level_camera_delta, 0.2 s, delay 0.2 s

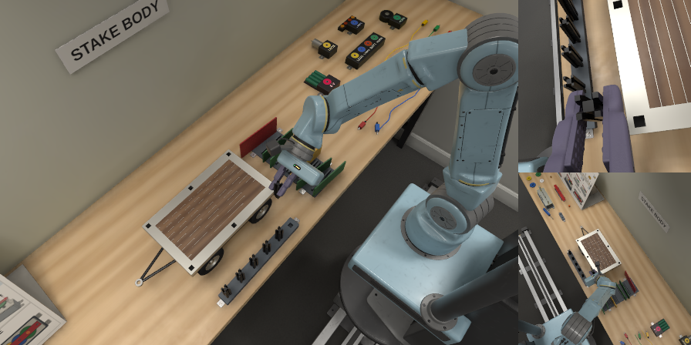R 21 739 406, -53 60 -60, -74 1 67, 14. Base. Camera 1740, -2 86 51, 100 2 0

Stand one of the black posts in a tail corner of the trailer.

R445477562500500500486 B500500500
